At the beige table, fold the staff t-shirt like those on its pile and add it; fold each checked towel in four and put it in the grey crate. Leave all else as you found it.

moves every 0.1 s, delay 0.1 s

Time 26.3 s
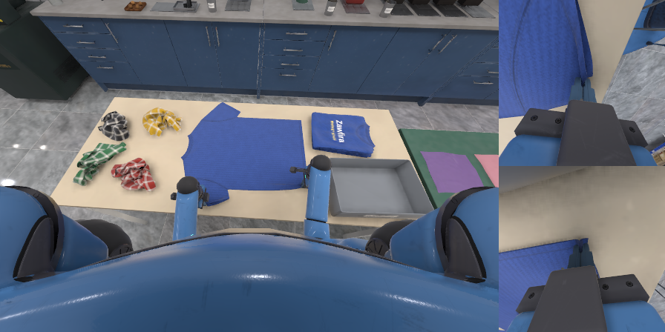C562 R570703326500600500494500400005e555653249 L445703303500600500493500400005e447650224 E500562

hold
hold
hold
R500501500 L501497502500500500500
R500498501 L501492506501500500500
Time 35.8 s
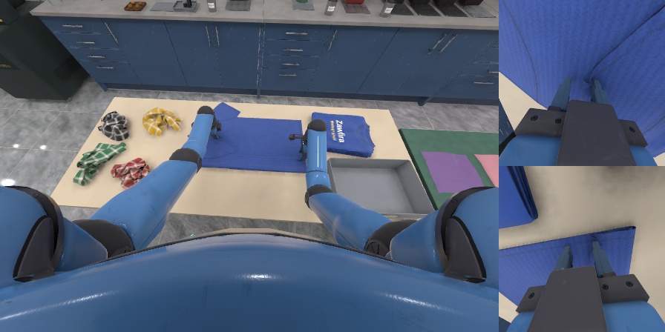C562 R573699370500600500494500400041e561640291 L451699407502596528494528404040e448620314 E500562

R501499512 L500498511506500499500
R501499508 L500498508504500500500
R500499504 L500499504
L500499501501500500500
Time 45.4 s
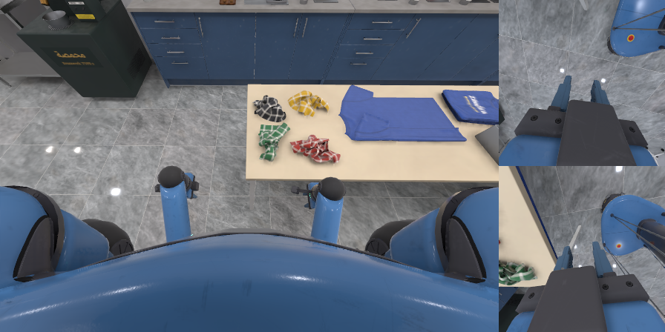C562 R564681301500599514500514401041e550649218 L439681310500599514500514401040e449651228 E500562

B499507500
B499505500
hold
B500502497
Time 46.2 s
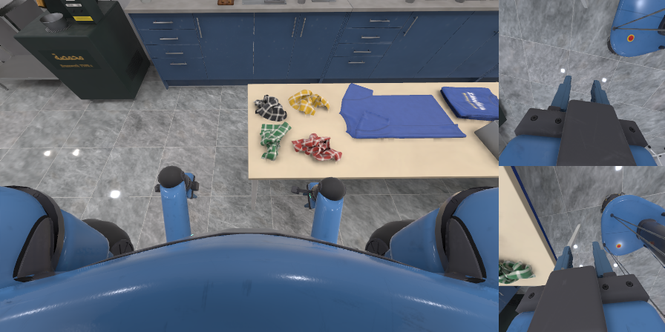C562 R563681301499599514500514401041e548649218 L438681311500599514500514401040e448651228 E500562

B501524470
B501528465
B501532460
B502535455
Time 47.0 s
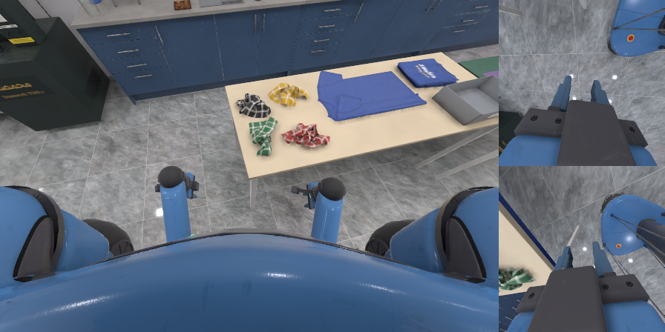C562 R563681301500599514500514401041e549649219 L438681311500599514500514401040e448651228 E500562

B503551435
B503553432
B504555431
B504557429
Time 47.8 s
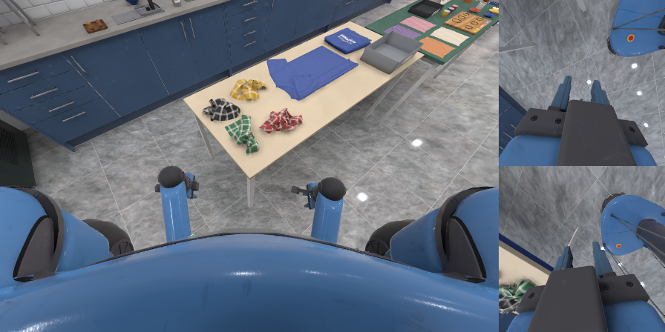C562 R564681301500599514500514401041e549649219 L438681311500599514500514401040e449651229 E500562

B504560425
B504559425
B504558427
B504558427
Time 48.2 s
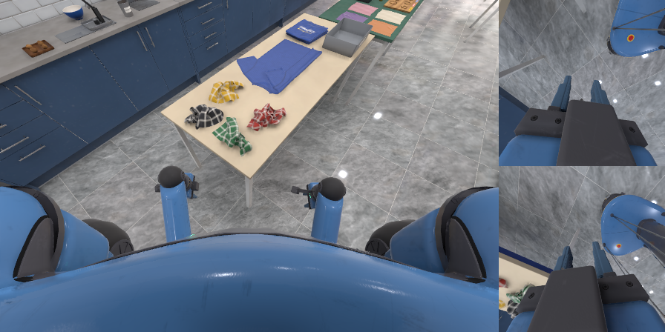C562 R564681301500599514500514401041e550649219 L439681311500599514500514401040e449651229 E500562

B504556430
B503554432
B503552434
B503550438
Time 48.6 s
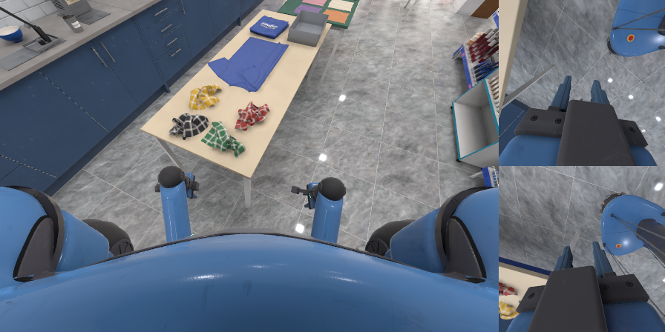C562 R564681301500599514500514401041e550649219 L438681311500599514500514401040e449651229 E500562

B503547441
B502544444
B502540449
B501537453
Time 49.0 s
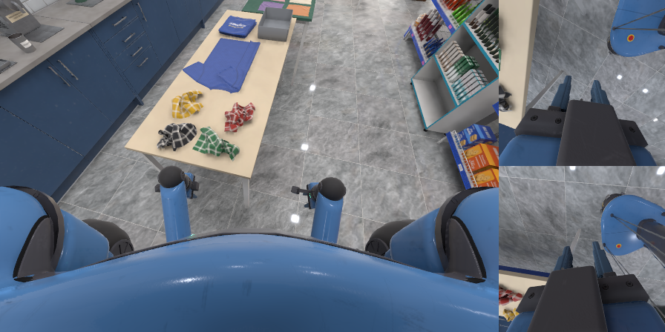C562 R564681301500599514500514401041e550649219 L439681311500599514500514401040e449651229 E500562

B501534458
B501530463
B501526467
B500521473
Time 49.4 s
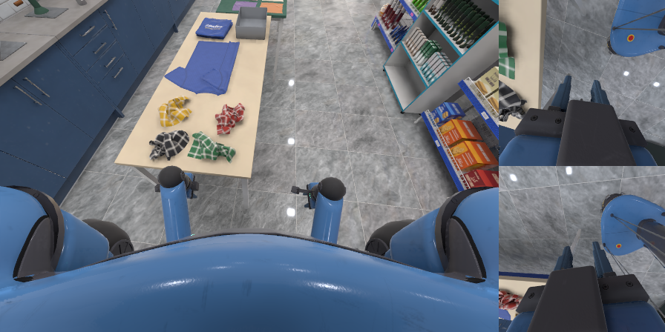C562 R564681301500599514500514401041e550649219 L438681311500599514500514401040e449651229 E500562

B500517479
B500512484
B500508489
hold
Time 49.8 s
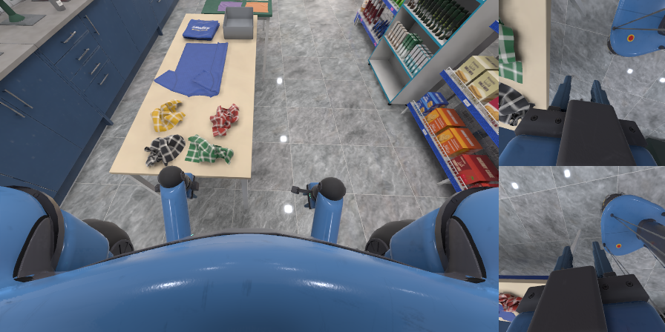C562 R564681301500599514500514401041e550649218 L439681311500599514500514401040e449651228 E500562

B500503500
B500506500
B500510500
B500514500
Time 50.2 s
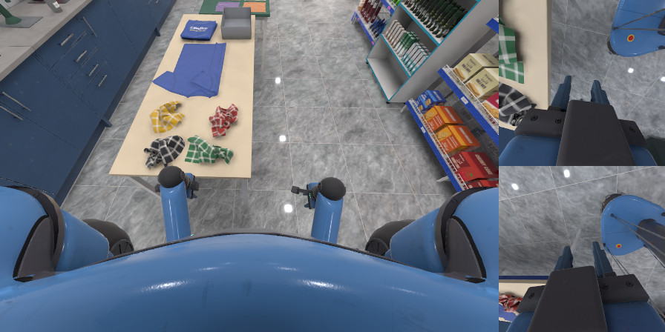C562 R563681301500599514500514401041e548649218 L438681311500599514500514401040e448651228 E500562

B500519500
B500524500
B500528501
B500532501
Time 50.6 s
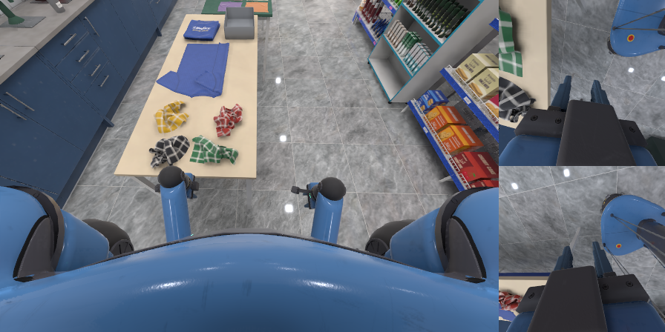C562 R563681301500599514500514401041e549649218 L438681311500599514500514401040e448651228 E500562

B500536500
B500539500
B500542500
B500546500
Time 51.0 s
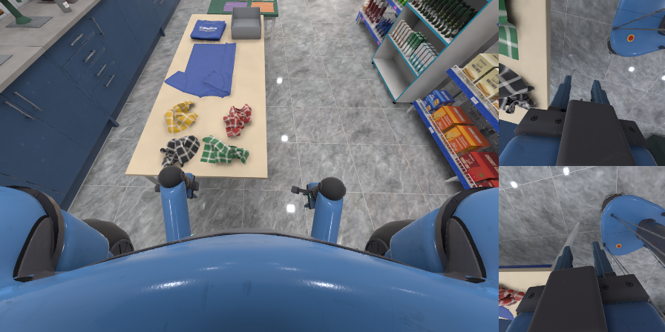C562 R563681301500599514500514401041e549649218 L438681311500599514500514401040e448651228 E500562

B500549500
B500551500
B500553500
B500556500
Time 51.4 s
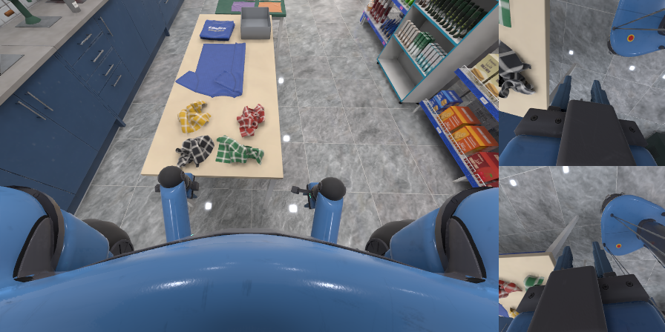C562 R563681301500599514500514401041e549649218 L438681311500599514500514401040e449651228 E500562

B500557500
B500558500
B500560500
B500561500
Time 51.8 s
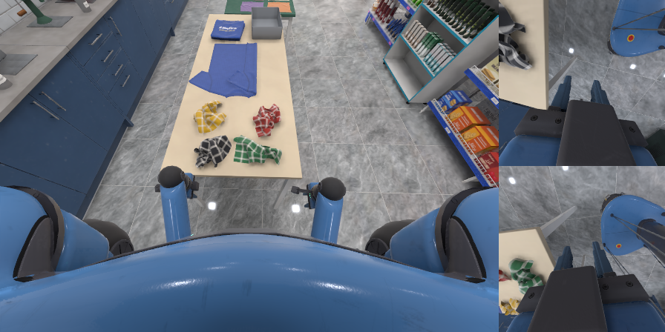C562 R563681301500599514500514401041e549649218 L438681311500599514500514401040e449651228 E500562

B500561500
B500560500
B500560501
B500559501
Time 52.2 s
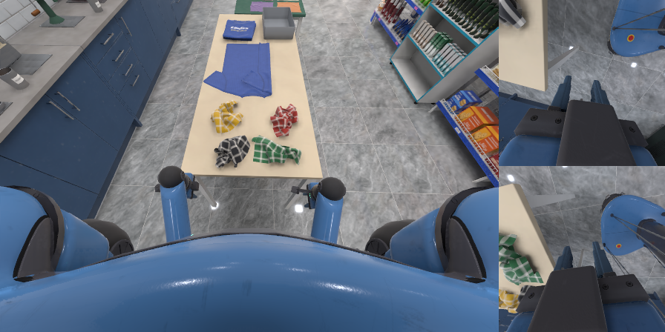C562 R564681301500599514500514401041e550649218 L439681311500599514500514401040e449651228 E500562

B500558500
B500557500
B500556500
B500553500
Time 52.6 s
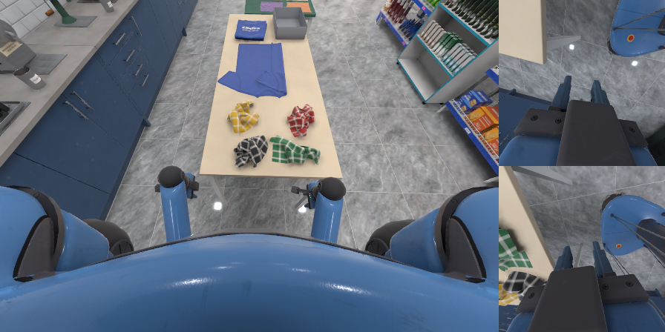C562 R563681301500599514500514401041e549649218 L438681311500599514500514401040e449651228 E500562

B500551500
B500548500
B500545500
B500542500
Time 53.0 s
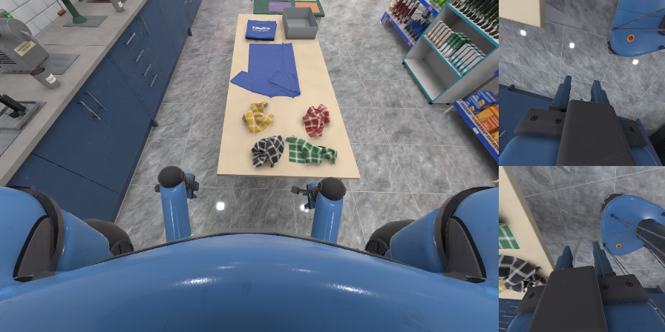C562 R564681301500599514500514401041e550649218 L439681311500599514500514401040e449651228 E500562

B500539500
B500535500
B500531500
B500527500
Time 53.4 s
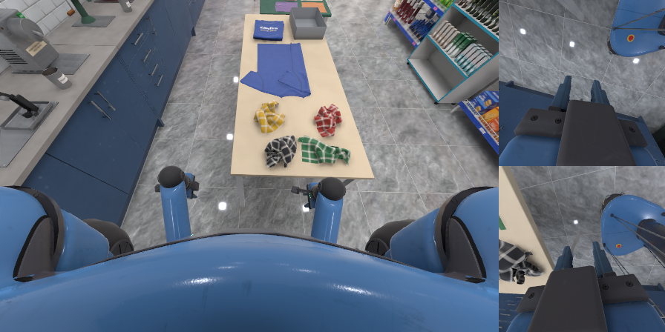C562 R564681301500599514500514401041e550649218 L439681311500599514500514401040e449651228 E500562

B500522500
B500518500
B500514500
B500510500
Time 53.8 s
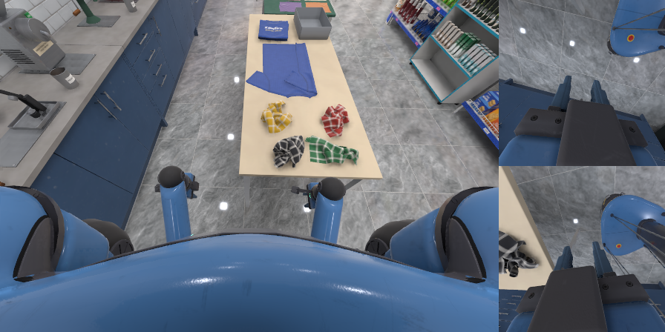C562 R564681301500599514500514401041e550649218 L439681311500599514500514401040e449651228 E500562

hold
hold
hold
hold
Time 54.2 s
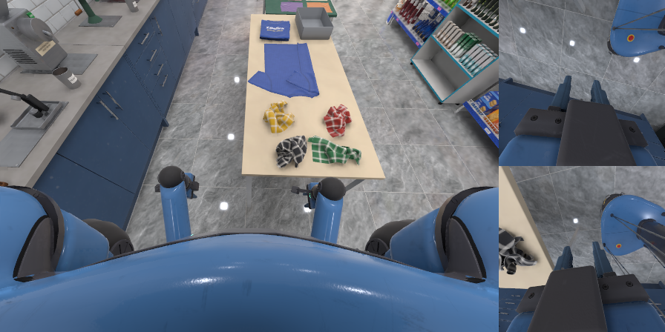C562 R564681301500599514500514401041e550649218 L439681311500599514500514401040e450651228 E500562

hold
hold
hold
B500502497
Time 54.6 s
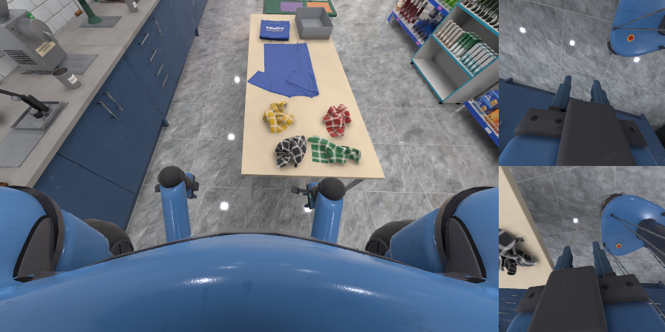C562 R563681301500599514500514401041e549649218 L438681311500599514500514401040e449651228 E500562

B500506493
B500510488
B500514483
B500519478
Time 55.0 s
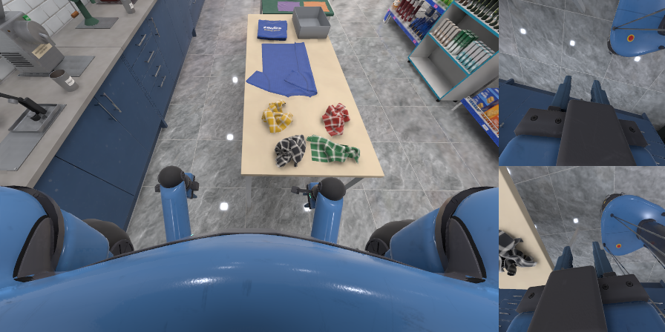C562 R563681301500599514500514401041e548649218 L438681311500599514500514401040e448651228 E500562

B500523473
B500527468
B500530463
B501534459
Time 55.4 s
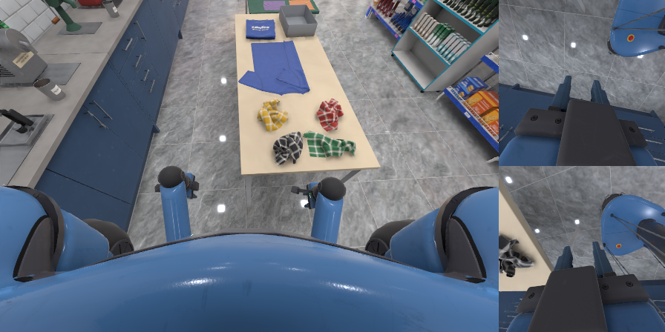C562 R563681301500599514500514401041e549649219 L438681311500599514500514401040e449651228 E500562

B501538455
B501541451
B501543447
B502546445
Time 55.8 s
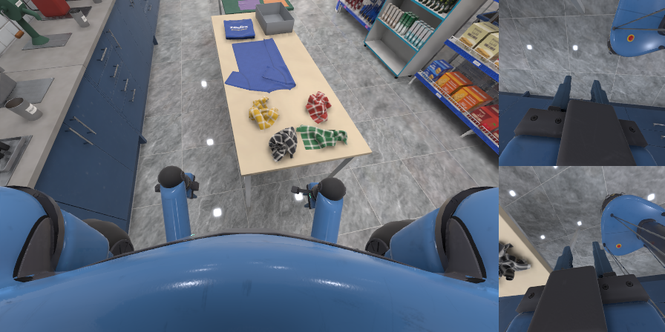C562 R563681301500599514500514401041e549649218 L438681311500599514500514401040e448651228 E500562

B502549441
B502552438
B502554436
B503555433
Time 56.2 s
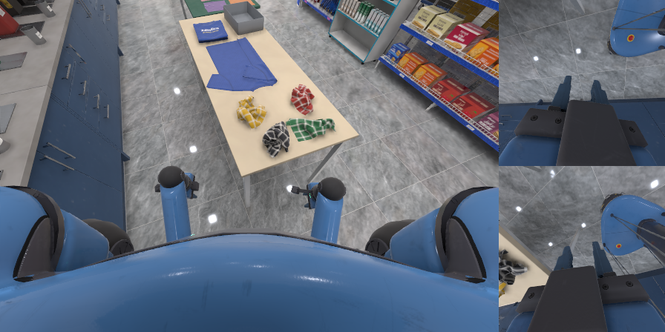C562 R563681301500599514500514401041e549649219 L438681311500599514500514401040e448651229 E500562

B503557431
B502558430
B502559429
B503560428
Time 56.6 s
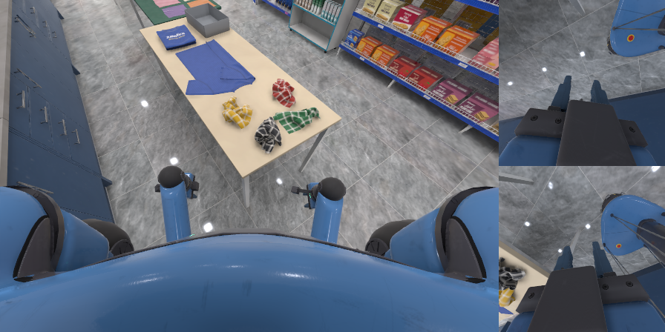C562 R563681301500599514500514401041e549649219 L438681311500599514500514401040e449651229 E500562

B503560428
B503560428
B503560428
B503560428
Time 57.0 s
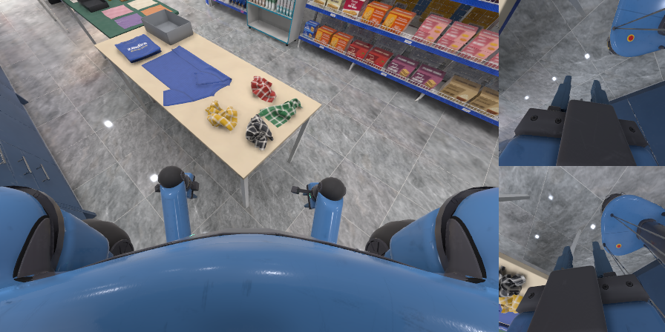C562 R564681301500599514500514401041e549649219 L438681311500599514500514401040e449651229 E500562

B503558429
B503557431
B502556433
B502554435
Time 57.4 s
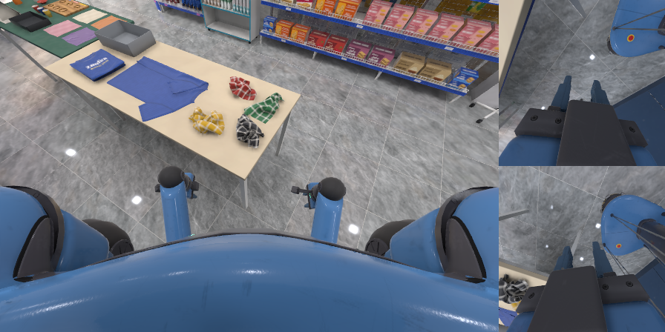C562 R564681301500599514500514401041e550649219 L438681311500599514500514401040e449651229 E500562

B502552437
B502550440
B502548442
B502545445
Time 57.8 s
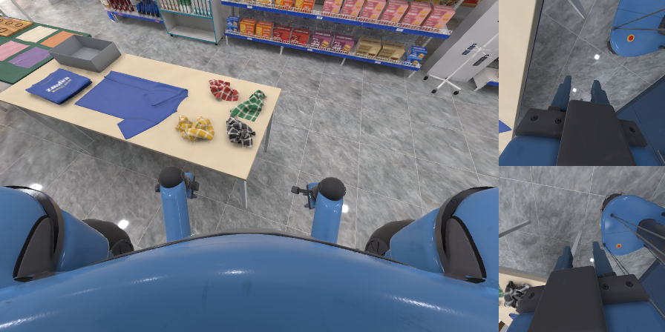C562 R564681301500599514500514401041e550649219 L438681311500599514500514401040e449651229 E500562

B501542450
B500539454
B500535457
B501532461
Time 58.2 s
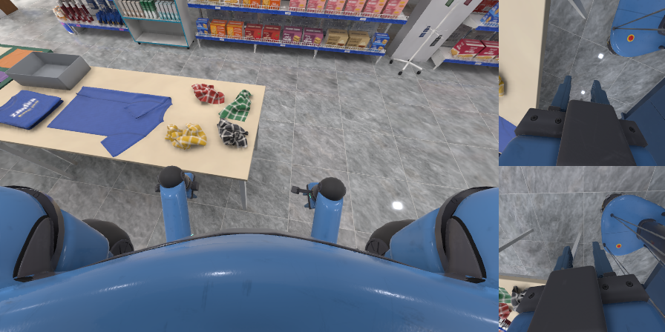C562 R564681301500599514500514401041e550649218 L439681311500599514500514401040e449651228 E500562

B501528466
B500524471
B500520475
B500517480
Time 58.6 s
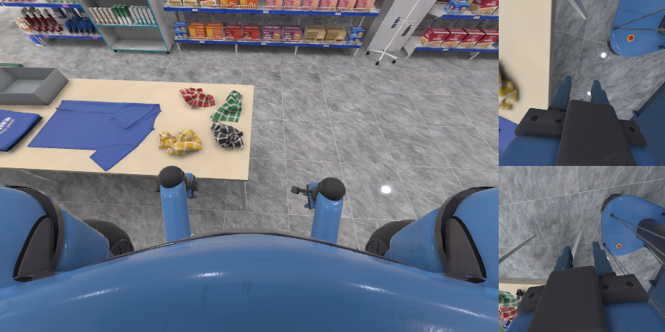C562 R564681301500599514500514401041e550649218 L439681310500599514500514401040e449651228 E500562

B500512486
B500508491
B500504495
B500502499
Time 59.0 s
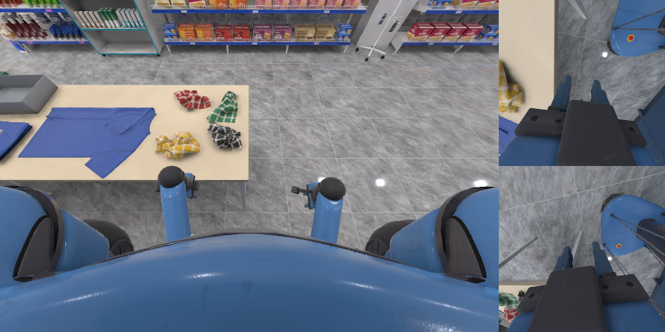C562 R564681301500599514500514401041e550649219 L439681311500599514500514401040e449651229 E500562

B500504500
B501509500
B502513500
B503517500
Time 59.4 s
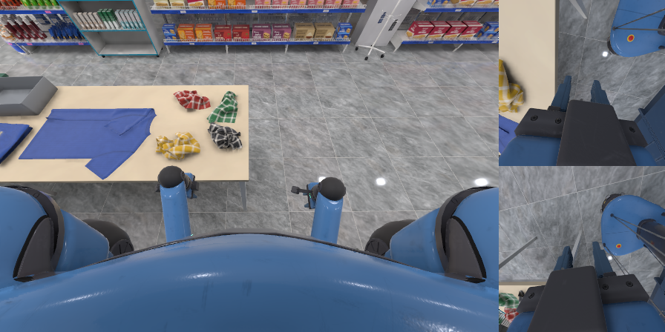C562 R563681301499599514500514401041e548649219 L438681311500599514500514401040e448651228 E500562

B504521500
B505525501
B505529500
B506532500
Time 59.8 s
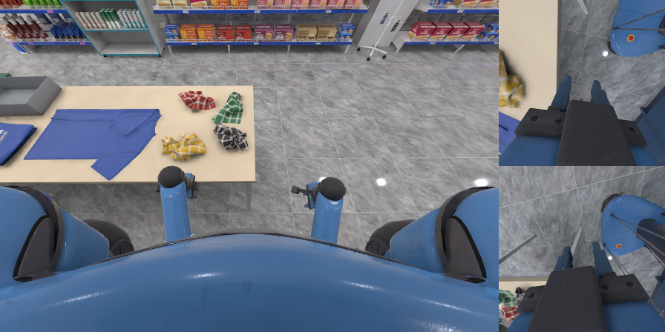C562 R563681301500599514500514401041e549649218 L438681311500599514500514401040e449651228 E500562

B507536500
B507540500
B507543500
B508545500
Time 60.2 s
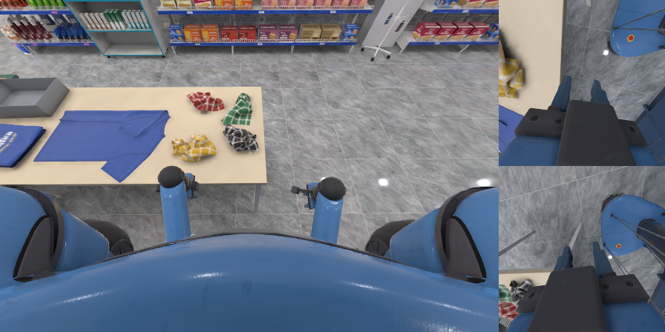C562 R563681301500599514500514401041e549649219 L438681311500599514500514401040e448651228 E500562

B509549500
B509552500
B510554500
B510557500
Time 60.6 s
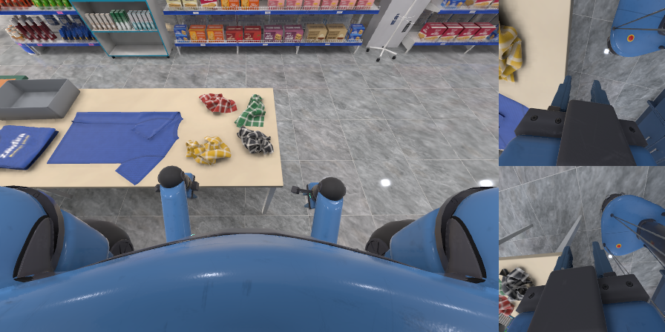C562 R563681301500599514500514401041e549649218 L438681311500599514500514401040e448651228 E500562

B511559500
B511561500
B511563500
B511565500
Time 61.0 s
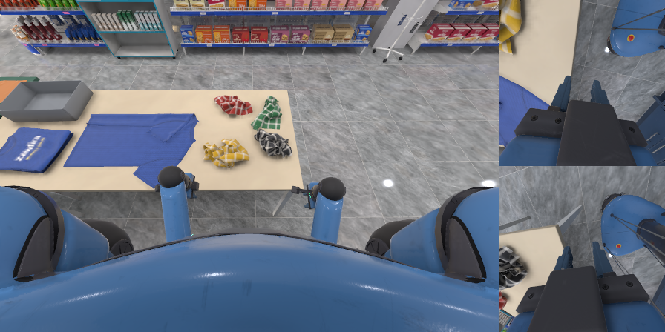C562 R563681301500599514500514401041e549649218 L438681311500599514500514401040e449651228 E500562

B512566500
B512566500
B512568501
B512569501
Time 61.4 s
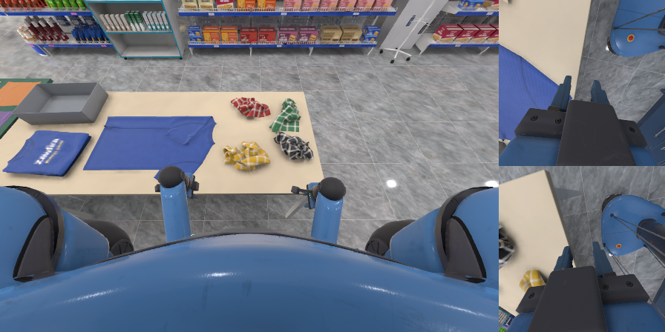C562 R564681301500599514500514401041e549649219 L438681311500599514500514401040e449651228 E500562

B513569500
B513568500
B512568500
B512568500
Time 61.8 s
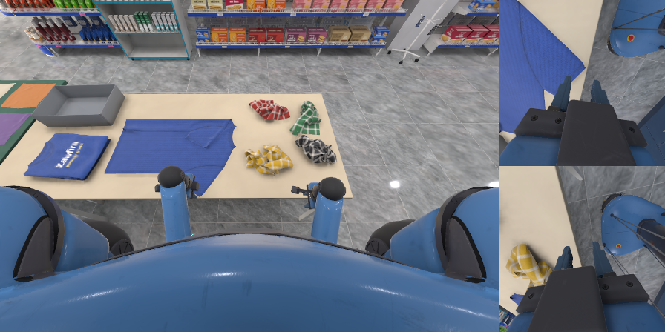C562 R564681301500599514500514401041e550649219 L438681311500599514500514401040e449651228 E500562

B512568500
B512567500
B512566500
B512565500
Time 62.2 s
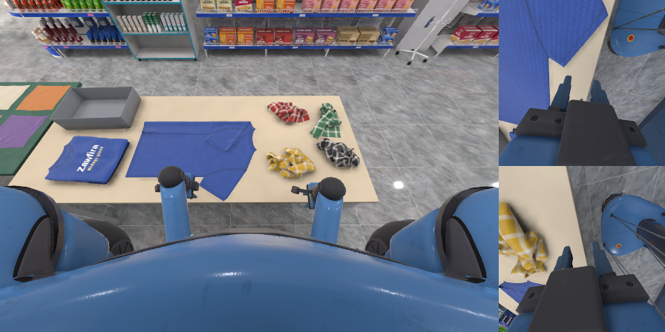C562 R564681301500599514500514401041e549649218 L438681311500599514500514401040e449651228 E500562

B511563500
B511560500
B511558500
B510557500
